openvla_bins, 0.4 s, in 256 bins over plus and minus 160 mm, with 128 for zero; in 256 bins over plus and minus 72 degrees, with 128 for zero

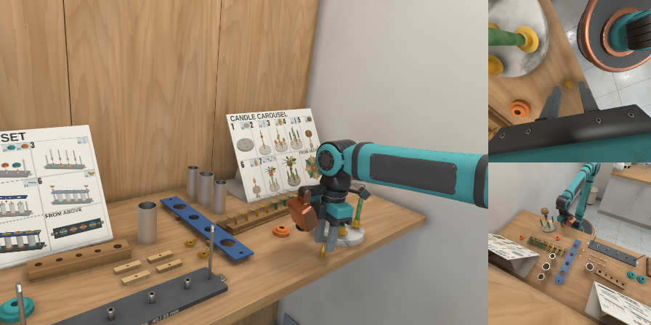R 203 201 944, -8 95 32, 44 32 -84, 34. Camera 517, 8 -94 -32

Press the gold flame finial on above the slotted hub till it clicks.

126 140 132 128 128 128 79
